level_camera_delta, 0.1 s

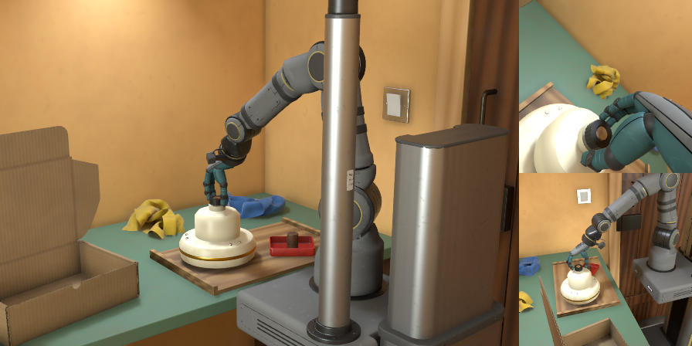R -100 457 1552, 0 100 -1, -51 1 86, 46, tips 13 10 105, 20 69 105, 5 69 106. Base. Camera 617, 0 25 97, 100 0 0

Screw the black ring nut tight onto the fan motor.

R501499501500469500501t500500500i500500500m500500500 B500500500
